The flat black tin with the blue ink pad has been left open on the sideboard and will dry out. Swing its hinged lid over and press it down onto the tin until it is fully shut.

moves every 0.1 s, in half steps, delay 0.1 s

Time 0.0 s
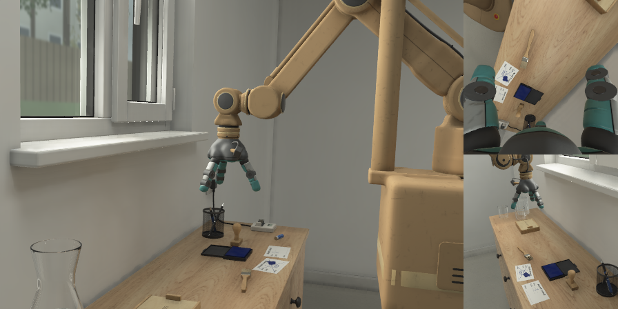C506 R499550566500600500403500526133t500420620i570540620m430540620e573430543

hold
R500502500
R500510500e500512500
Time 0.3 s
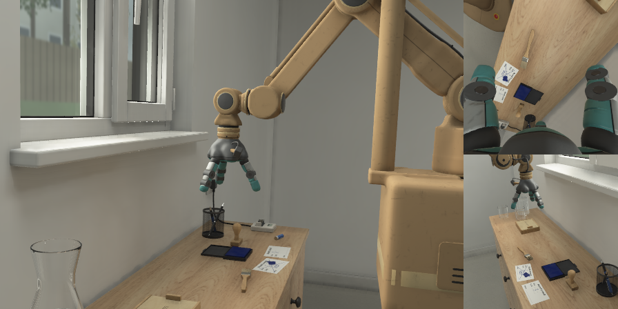C506 R499550566500600500403500526133t500420620i570540620m430540620e573430543

R500522500e502524500
R500534500e502536500
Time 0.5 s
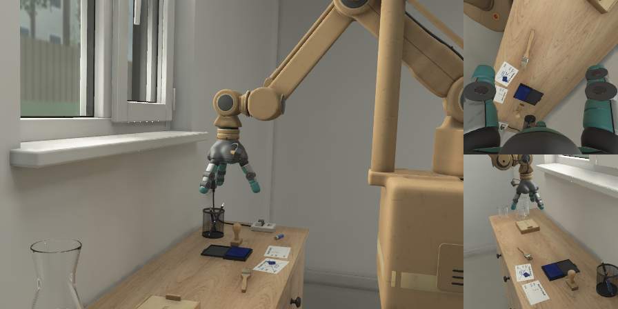C506 R499552566500600500403500526133t500420620i570540620m430540620e573432543

R502544500e500542500
R502552498e494548501
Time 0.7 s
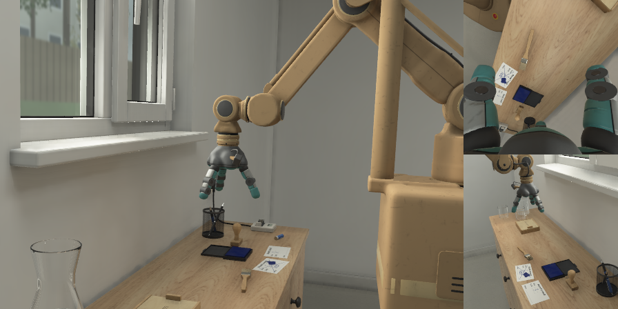C506 R499557566500600500403500526133t500420620i570540620m430540620e573437543

R500550500e496548501
R500544500e498544500
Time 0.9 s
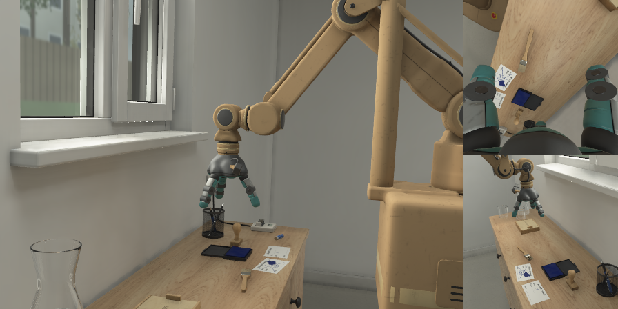C506 R499563566500600500403500526133t500420620i570540620m430540620e572442543

R500540500e500540500
R502534498e502536500
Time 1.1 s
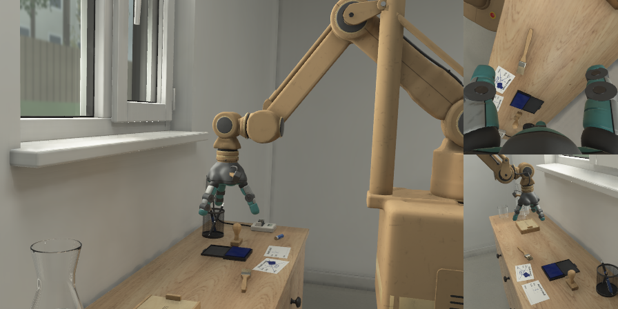C506 R499567566500600500403500526133t500420620i570540620m430540620e572446543

R500536498e502538498
R500540500e500542500
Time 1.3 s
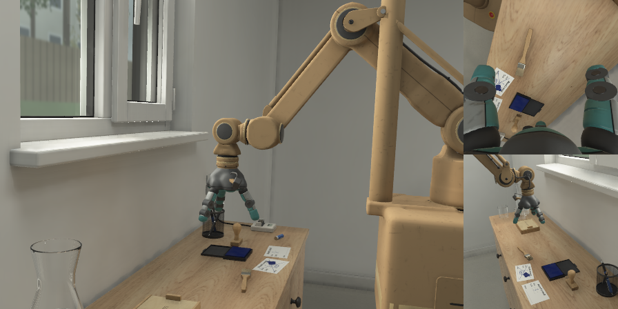C506 R499571566500600500403500526133t500420620i570540620m430540620e572450543

R500544500e500544500
R502542500e500542500
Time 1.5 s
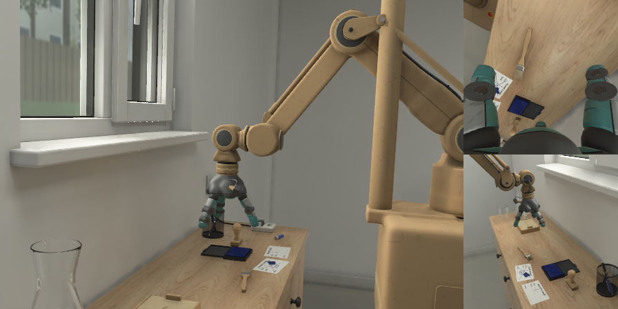C506 R499576566500600500403500526133t500420620i570540620m430540620e572455543

R502540500e500542500
R500542500e500544500
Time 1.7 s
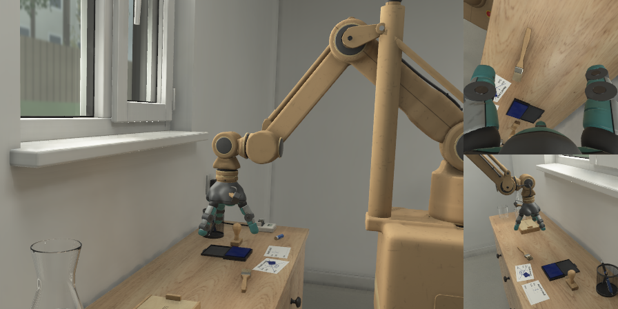C506 R499581566500600500403500526133t500420620i570540620m430540620e572460543

R500542500e500544500
R500542500e500542500
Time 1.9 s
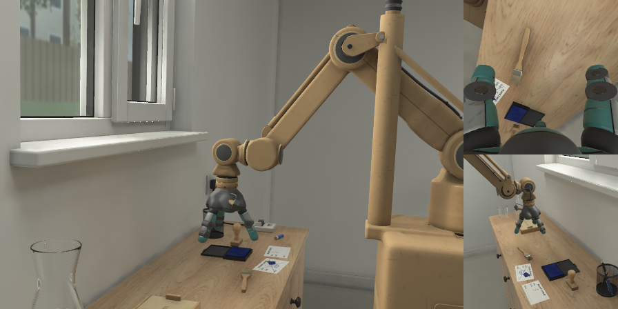C506 R499585566500600500403500526133t500420620i570540620m430540620e572465543

R500538500e500540500
R500538500e500540500
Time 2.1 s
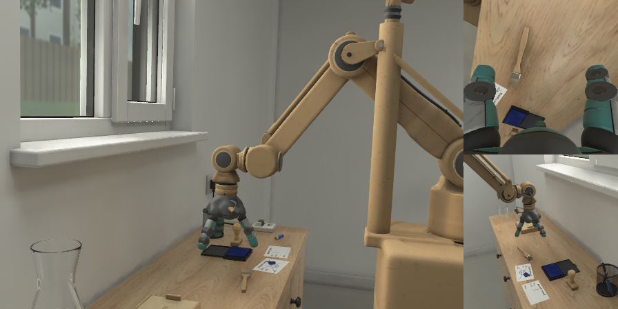C506 R499590566500600500403500526133t500420620i570540620m430540620e572469543

R500536500e502540498
R502528500e507534497
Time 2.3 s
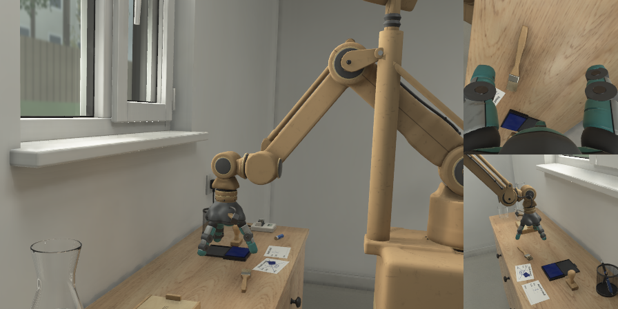C506 R499594566500600500403500526133t500420620i570540620m430540620e572473543

R502516498e504520499
hold
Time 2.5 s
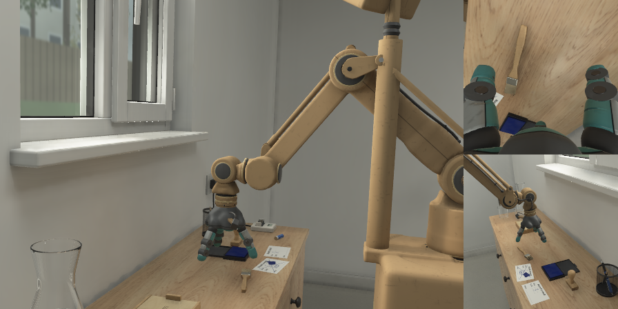C506 R499596566500600500403500526133t500420620i570540620m430540620e573476543

R500500500
hold
